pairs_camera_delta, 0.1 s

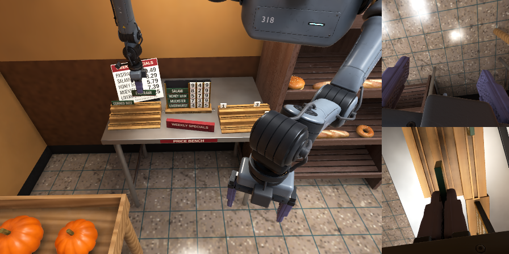R -261 -191 1191, 2 74 68, -2 -68 74, 7. L 139 171 500, 2 74 67, -94 -22 26, 94. Base. Camera 857, -2 -74 -68

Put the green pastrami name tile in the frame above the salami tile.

R: position x=+43 y=-30 z=-2 rotation rx=+0.0 ry=+0.2 rz=+0.3 grip=-7 | L: position x=+0 y=+0 z=+0 | base forward=+0 left=+0 turn_left=+0.0
